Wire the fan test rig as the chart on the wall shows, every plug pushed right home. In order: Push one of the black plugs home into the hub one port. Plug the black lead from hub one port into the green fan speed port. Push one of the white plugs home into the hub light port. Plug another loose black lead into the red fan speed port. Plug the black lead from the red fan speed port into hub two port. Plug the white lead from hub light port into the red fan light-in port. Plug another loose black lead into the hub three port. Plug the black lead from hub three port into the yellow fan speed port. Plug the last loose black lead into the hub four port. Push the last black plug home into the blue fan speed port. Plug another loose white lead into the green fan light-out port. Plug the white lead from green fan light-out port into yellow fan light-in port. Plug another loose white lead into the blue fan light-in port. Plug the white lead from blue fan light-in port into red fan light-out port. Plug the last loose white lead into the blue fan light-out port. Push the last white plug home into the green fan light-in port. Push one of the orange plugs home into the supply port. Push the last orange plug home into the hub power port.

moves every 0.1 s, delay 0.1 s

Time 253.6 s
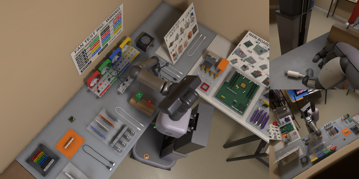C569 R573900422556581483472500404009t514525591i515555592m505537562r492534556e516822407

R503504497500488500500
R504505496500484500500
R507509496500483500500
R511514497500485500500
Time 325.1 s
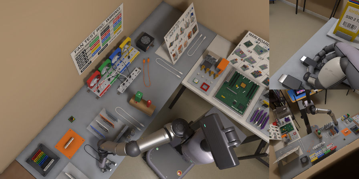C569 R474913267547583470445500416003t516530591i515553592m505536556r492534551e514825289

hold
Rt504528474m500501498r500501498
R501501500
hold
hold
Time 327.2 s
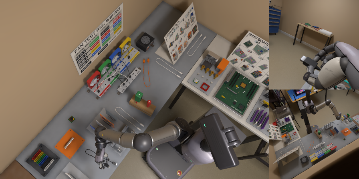C569 R475842269537576447455464418003t516530591i515553592m505537553r492536547e522778292

R506414505487500516500
R505414505488499516500
R505414504490498517500
R505414504491498517500
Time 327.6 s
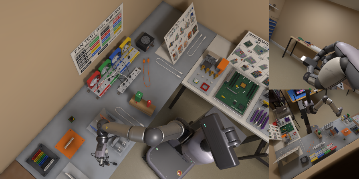C569 R476813270522573436464445425003t516530591i515553592m505537553r492536547e533763296

R505414503493497518500
R505414503495497518500
R505414503498495520500
R505415503500495521500
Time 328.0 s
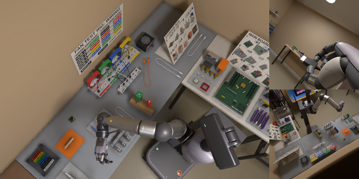C569 R476784271509572431480434428003t516530591i515553592m505537553r492536547e543754301

R505417503501493523500
R506421502502493523500
R505432502502493521500
R504444501502494518500
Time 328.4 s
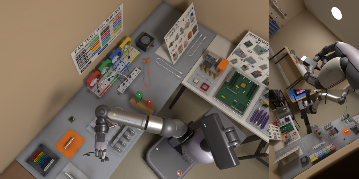C569 R477757272495575434503434425003t516530591i515553592m505537553r492536547e547751305

R504453501501496516500
R504457501500497516500
R504460501499496517500
R504464501499496517500i509468470
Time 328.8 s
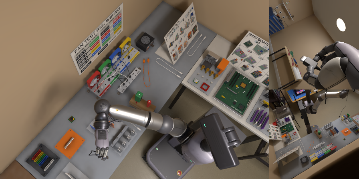C569 R477741273484574435519438424003t516530591i515553592m505537553r492536547e544752309

R503475500499497512500
hold
hold
R502498499500500501500
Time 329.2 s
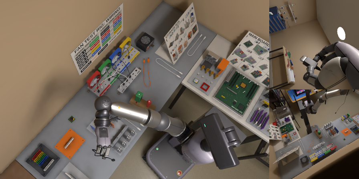C569 R478733273477572434529441425003t516530591i515553592m505537553r492536547e540754312

hold
hold
hold
R501500499
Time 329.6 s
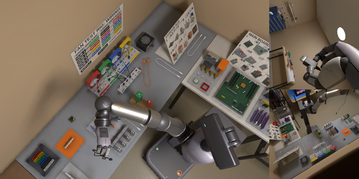C569 R478733273476571434530441425003t516530591i515553592m505537553r492536547e540754312

hold
B500500495
B500500487
B500500477
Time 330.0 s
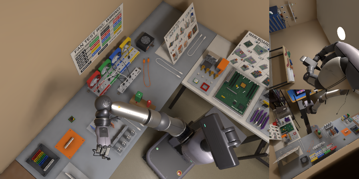C569 R477733274475571435529441425003t516530591i515553592m505537553r492536547e540754313

B500500468
B500500459
B500500451
B499500443
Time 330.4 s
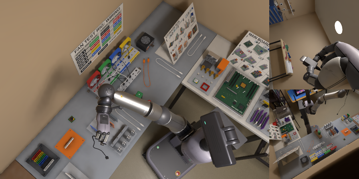C569 R475733289469571437521441422003t516530591i515553592m505537553r492536547e542754320

B499500437
B500501431
B500501426
B500500422
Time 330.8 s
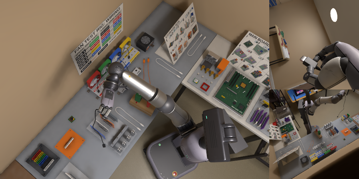C569 R477733317457571445505441420003t516530591i515553592m505537553r492536547e547754333

B500500420
B500500419
B499500419
B499500419
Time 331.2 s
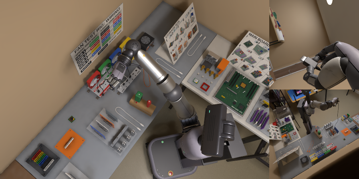C569 R485733350445571457486441421003t516530591i515553592m505537553r492536547e557754349

B499501421
B500501424
B500500429
B500500434
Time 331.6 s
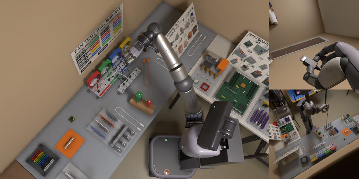C569 R501733379436571471468441426003t516530591i515553592m505537553r492536547e571754361

B500500440
B500500447
B500500455
B499500463
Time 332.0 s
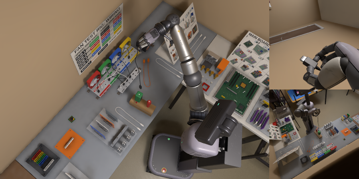C569 R517733399432571482455441433003t516530591i515553592m505537553r492536547e583754369

B499500472
B500500481
B500500491
hold
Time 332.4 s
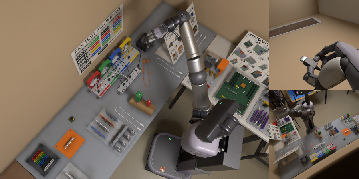C569 R525733406431571487450441437003t516530591i515553592m505537553r492536547e590754372

hold
hold
hold
hold
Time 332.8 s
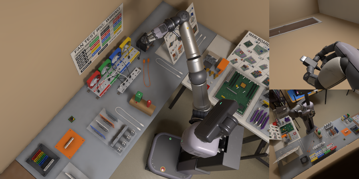C569 R524733406431571487450441436003t516530591i515553592m505537553r492536547e590754372

hold
hold
R512503502501497502500
R525507506502495503500
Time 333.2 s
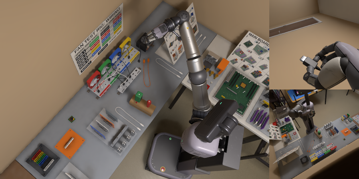C569 R525733406431571487450441436003t516530591i515553592m505537553r492536547e590754372

R534512508502497500500
R536516508503502495500
R530517505504507491500
R526516502507509489500
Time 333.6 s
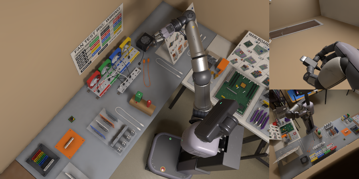C569 R534737408431571487452442434003t516530591i515553592m505537553r492536547e594752370

R532518503510507490500
R541521507513505491500
R549526510513508487500
R550530510512514482500
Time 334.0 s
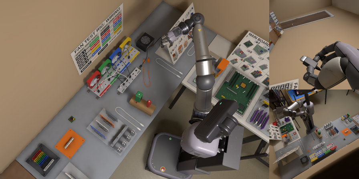C569 R547745411440580502439457433003t516530591i515553592m505537553r492536547e597748363

R545531506512519476500
R539531503512521473500
R538532502511520471500
R539535503509518471500
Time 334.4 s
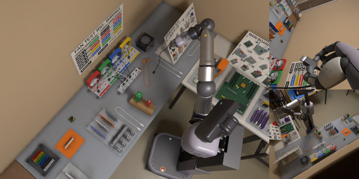C569 R563756413466591523418484444003t516530591i515553592m505537553r492536547e596746353

R541539504507516471500
R540542504505514472500
R536542502503513474500
R531542501502512478500
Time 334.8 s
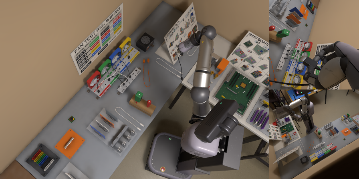C569 R578769415502595532409515460003t516530591i515553592m505537553r492536547e588748345

R528540502500510484500
R528539503498507490500
R528539503495505492500
R526539503494503492500
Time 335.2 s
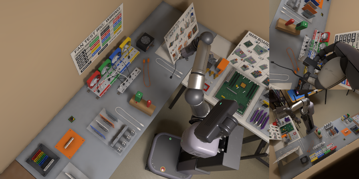C569 R588783416522593529410531470003t516530591i515553592m505537553r492536547e582750343

R520539502494502493500e496502510
R513538502495502495500
R506534501495501498500t504528475i509469469
R502529501495499500500
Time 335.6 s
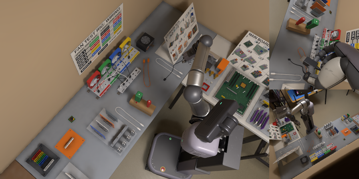C569 R595796417529593522411535470003t516530591i515553592m505537553r492536547e581751346

R498525502495498500500
R494524503496497499500
R489526504495495501500
R485529505495493505500
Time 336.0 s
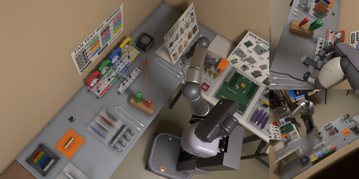C569 R594805417529594517412533466003t516530591i515553591m505537553r492536547e580752350

R481529506496491508500
R479528507498490509500
R475526508500488509500
R471526509502486509500
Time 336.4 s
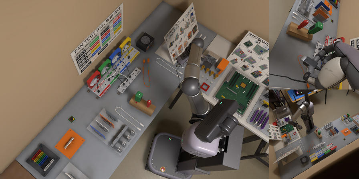C569 R588815420519597516414524456003t516530591i515553591m505537553r492536547e580753356

R462531513503483511500
R455536516504481514500
R452538517505482521500e511506534
R453537516505484527500
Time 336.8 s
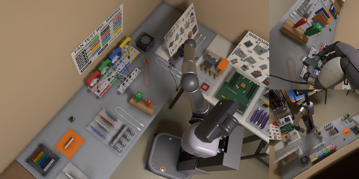C569 R577824425506598520420517442003t516530591i515553591m505537553r492536547e580755363

R453537516507486530500
R450540516510487529500
R444546517514488526500
R440551518516490523500
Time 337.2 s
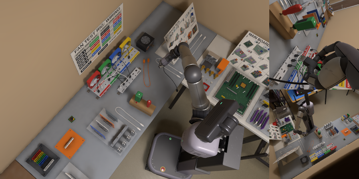C569 R558839432468591528431498428003t516530591i515553591m505537553r492536547e585758376

R441555517516493522500
R446557515514496522500
R451561513513497521500
R455565512512499518500e499561542
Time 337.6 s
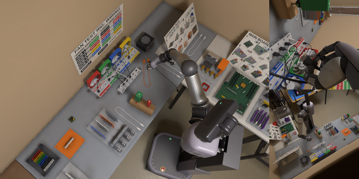C569 R538858439445574539438495421003t516530591i515553591m505537553r492536547e586770390

R459567511511500515500
R464564509511502513500
R470555508509503511500
R475547506508502508500
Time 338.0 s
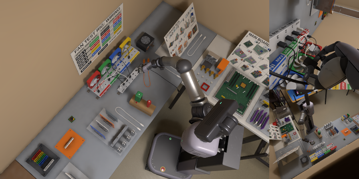C569 R524879444434558547439495421003t516530591i515553591m505537553r492536547e585790402

R480542505505501506500t504529472i509468471
R483540503
R487535502501500502500
R491529500
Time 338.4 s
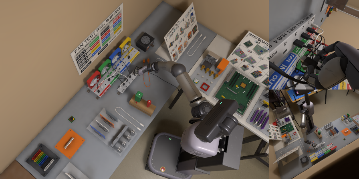C569 R517893446431551551439495421003t516530590i515554592m505537553r492536547e581808405

R495519499501500501500
hold
R500502499
hold
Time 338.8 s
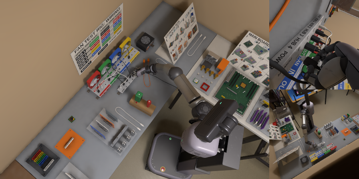C569 R515900447430550551439495421003t516531590i515554592m505537553r492536547e579817404

hold
hold
R500501499506499498500
R499503499511498496500
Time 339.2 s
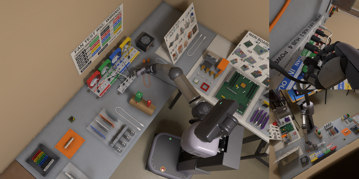C569 R515900447430550551439496421003t516531590i515554592m505537553r492536547e579818404

R499504498510498496500
R499503498
R500503499
R500502499
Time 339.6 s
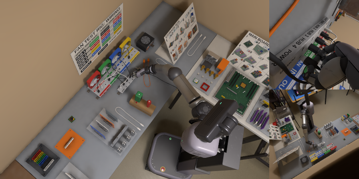C569 R514901447431548555440506420003t516531590i515554592m505537553r492536547e577817403

R499501499
R499501499
R500501499498500501500
R501501500496500503500
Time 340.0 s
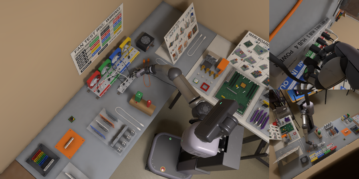C569 R514902447431548555440506420003t516531590i515554592m505537553r492536547e577818403

R501502501494500504500
R502503501493500505500
R502502501494500504500
hold
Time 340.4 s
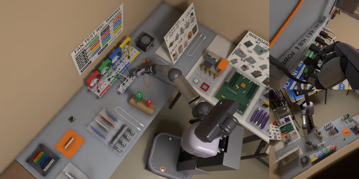C569 R514902447429548552440498420003t516531590i515555592m505537553r492536547e578821403

hold
hold
hold
R499502498499500501500
R499502497498500501500
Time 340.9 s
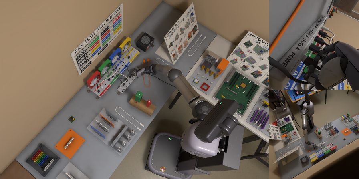C569 R515902447428548551440495420003t516531590i514555592m505537553r492536547e579823403

R499502497498500501500
hold
R499504499498498501500
R499505499497497502500
